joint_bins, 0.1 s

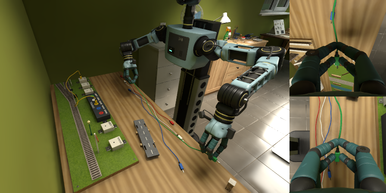R joints 55 39 -59 114 77 -78 64, 433 -25 137, 7 50 -86, 100 -1 7, 0, tips 19 -2 131, 19 7 132, -19 9 130, -19 -12 130. L joints 32 100 -43 91 93 -64 -5, 427 596 138, 26 12 -96, -97 4 -26, 0, tips 19 2 131, 19 -7 132, -19 -12 130, -19 9 130. Torso joints 679. Base. Camera 818 783 605, -43 -72 -55, -87 50 3

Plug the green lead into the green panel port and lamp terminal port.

115 134 139 128 144 144 112 0 128 128 128 128 128 128 128 128 128 128 128 128 135 137 117 135 138 145 136 0 128 128 128 128 128 128 128 128 128 128 128 128 128 128 128 128
